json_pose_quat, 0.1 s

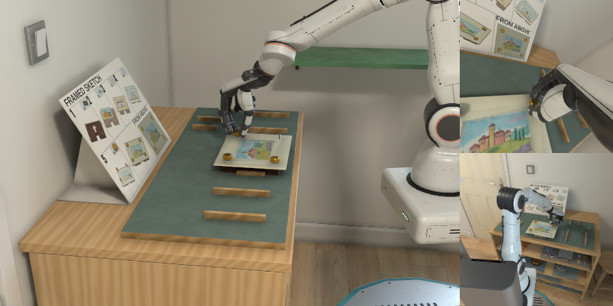R 586 -225 73, 0 0 -100, 66 -75 0, 18, tips 22 46 177, 34 86 178, 9 87 179, -14 57 94, -30 56 85. Base. Camera 709 1332 664, -6 -92 -39, -100 7 -1
{"arm": {"position": [0.586, -0.225, 0.073], "rotation": [0.002, 0.936, 0.353, 0.001], "gripper": 0.018, "thumb": [0.022, 0.046, 0.177], "index": [0.034, 0.086, 0.178], "middle": [0.009, 0.087, 0.179], "ring": [-0.014, 0.057, 0.094], "little": [-0.030, 0.056, 0.085]}, "base": [0.000, 0.000, 0.000]}

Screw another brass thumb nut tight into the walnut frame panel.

{"arm": {"position": [0.586, -0.224, 0.072], "rotation": [0.002, 0.958, 0.287, 0.001], "gripper": 0.016, "thumb": [0.021, 0.046, 0.177], "index": [0.034, 0.087, 0.178], "middle": [0.009, 0.085, 0.178]}}
